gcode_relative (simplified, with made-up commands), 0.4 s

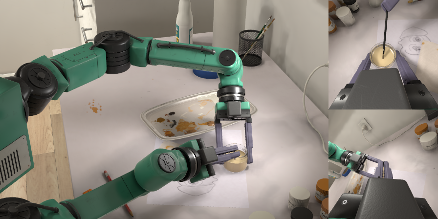R 472 387 99, 29 91 -29, 61 -41 -67, 3. L 449 459 24, 39 -59 -70, -84 -55 0, 58. Camera 827 -479 791, -44 72 -53, 86 52 -1

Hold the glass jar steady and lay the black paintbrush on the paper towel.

T1 G91 G1 X10.9 Y-29.7 Z33.6 A0.0 B0.0 C0.0 S4.5
T2 G91 G1 X0.0 Y0.0 Z0.0 A0.0 B0.0 C0.0 S52.6
